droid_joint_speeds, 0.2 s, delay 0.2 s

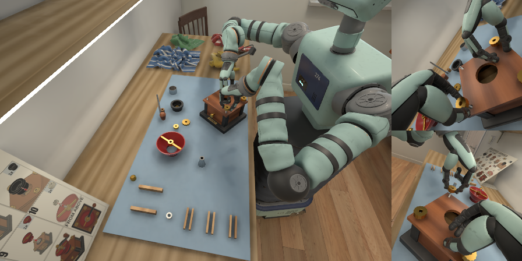R joints 72 65 -45 131 104 -72 64, 400 -56 115, -24 26 -93, 71 70 1, 12, tips 13 26 105, 18 52 106, 4 49 103. L joints 74 45 -37 130 102 -121 93, 436 54 131, 1 0 -100, -83 55 -1, 8, tips 13 -25 104, 13 -53 105, 5 -38 53. Torso joints 180. Camera 598 555 594, -6 -65 -76, -100 9 0

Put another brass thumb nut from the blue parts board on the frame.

[0.00, 0.00, 0.00, 0.00, 0.00, 0.00, 0.00, 0.81, 0.006, -0.008, 0.000, 0.000, 0.000, 0.000, 0.000, 0.008, 0.007, -0.05, -0.02, -0.02, 0.00, -0.07, 0.02, -0.03, 1.00, 0.000, 0.000, 0.000, 0.000, 0.000, 0.000, 0.000, 0.000, 0.000, 0.000]
